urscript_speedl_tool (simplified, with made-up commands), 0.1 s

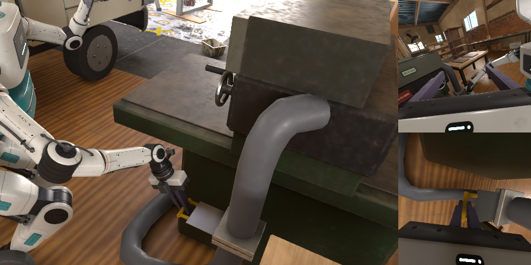R 23 875 751, 45 89 -7, 80 -44 -40, 13. L -287 286 1141, 40 7 -91, -91 15 -39, 128. Camera 1369, 5 58 81, 100 -8 0

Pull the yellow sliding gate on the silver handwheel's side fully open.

right: speedl(in_tool([0.004, -0.062, -0.029, 0.00, 0.00, 0.00]), a=5)
right: rq_move(255)
left: speedl(in_tool([0.000, 0.000, 0.000, 0.00, 0.00, 0.00]), a=5)
left: rq_move(0)
